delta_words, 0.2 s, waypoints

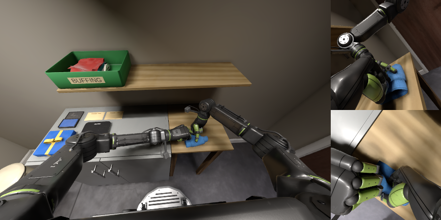R 178 610 308, -5 60 -80, -16 79 60, 4, tips 15 33 124, 16 59 124, 7 45 63, -11 43 56, -22 41 51. L 144 596 310, 59 79 17, -76 61 -20, 0, tips 21 -44 80, 17 -47 124, 6 -43 74, -10 -40 66, -22 -38 60. Base. Camera 1441, 0 75 67, 100 0 0

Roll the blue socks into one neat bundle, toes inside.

R right 0 close 4t501510497i501492498m500500500r500500500l500500501 L right 1 down 2 away 1 tipaway 0t500499501i500500500m500500500r500500500l500500500 B500500500
